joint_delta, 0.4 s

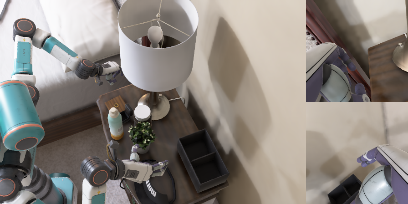R joints 93 39 -31 111 60 -99 105, 579 -132 488, 39 72 -57, 84 -53 -10, 93, tips 15 -10 122, 23 103 119, 6 105 123, -9 32 78, -19 32 71. L joints 74 104 -85 136 25 -57 101, 436 447 113, 31 -1 -95, -75 -61 -24, 13, tips 17 -25 104, 17 -71 105, 6 -36 87, -9 -32 78, -19 -32 71. Torso joints 257. Camera 559 -612 1630, 2 52 -86, 100 -3 1

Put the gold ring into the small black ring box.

Rt500500500i499500500m500500500r500500500l501500501 L456360470562438276591501t500500500i500500500m500500500r500500500l501500500
